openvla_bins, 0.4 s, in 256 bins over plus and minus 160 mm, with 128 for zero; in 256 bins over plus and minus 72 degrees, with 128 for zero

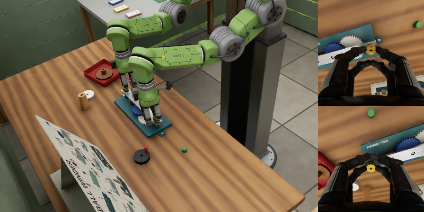R -122 -83 1397, 10 74 67, 30 62 -73, 0, tips 18 -8 143, 18 4 141, -18 17 146, -18 -18 146. L -28 43 1244, 10 74 67, 30 62 -73, 18, tips 18 17 147, 18 -17 146, -18 -6 142, -18 6 142. Base. Camera 1780, -10 -74 -67

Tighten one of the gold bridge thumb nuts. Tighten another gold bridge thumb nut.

128 128 128 128 132 131 59 128 114 132 128 147 134 128 147 135 128 110 134 128 128 128 128 131 131 44 128 143 134 128 110 135 128 119 132 128 137 132 128 128 128
